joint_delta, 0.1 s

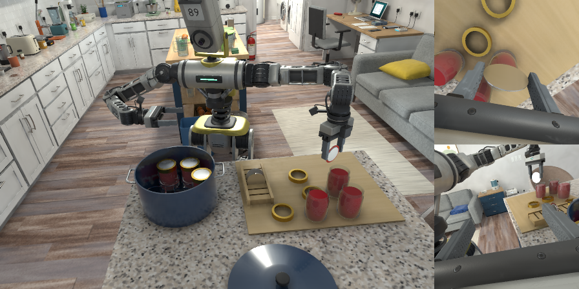R joints 23 67 -34 126 -27 52 -83, 298 -91 1129, -14 99 0, 99 14 1, 104. L joints 122 81 -114 88 -85 97 54, 395 503 1075, 0 0 -100, -74 67 0, 66. Torso joints 466. Base. Camera 1315 364 1664, -82 -24 -53, -24 97 -7

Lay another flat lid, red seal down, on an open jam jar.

L483508495513496478505496 B500500500
